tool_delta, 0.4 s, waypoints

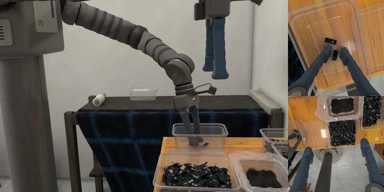R 161 84 674, 0 100 0, -6 0 -100, 124. L 162 352 933, 18 97 -16, -55 -4 -84, 23. Camera 374, -1 20 98, 100 4 0

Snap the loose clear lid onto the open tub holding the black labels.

R442447572500500503500 L499487413500500500500
